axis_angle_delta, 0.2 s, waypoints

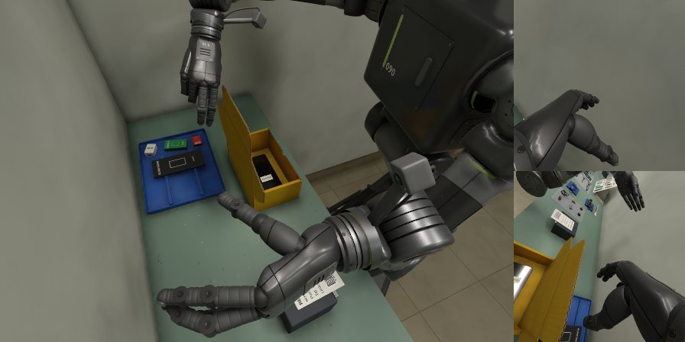R 474 -76 293, 22 -4 -97, 13 99 -1, 79, tips 15 -1 124, 24 93 126, 6 94 125, -10 40 66, -22 39 59. L 490 308 406, 84 -54 -6, -54 -84 0, 96, tips 15 12 123, 21 -106 124, 4 -106 125, -13 -107 122, -28 -104 102. Base. Camera 457 438 676, -12 -62 -77, -98 19 0

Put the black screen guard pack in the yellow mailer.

right position: 4.7 -1.8 -4.4; rotation: 0.13 -0.50 0.86 7.6; gripper: 8.0; thumb: 0.0 0.0 0.0; middle: 0.0 0.0 0.0; ring: 0.0 0.0 0.0; little: 0.0 0.0 0.0
left position: 0.0 0.0 0.1; rotation: -0.09 -1.00 0.00 0.2
base: 0.0 0.0 0.0
